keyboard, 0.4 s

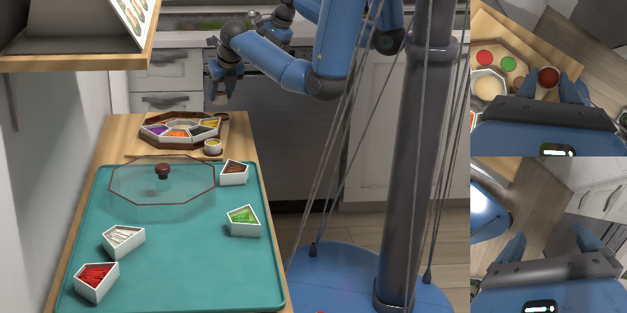R 98 563 1842, -32 93 16, -66 -34 66, 94. L -43 611 1648, -19 90 40, 91 0 42, 43. Base. Camera 1479, 0 44 90, 100 0 0

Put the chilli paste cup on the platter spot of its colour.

L> d4 f9 w2 x10
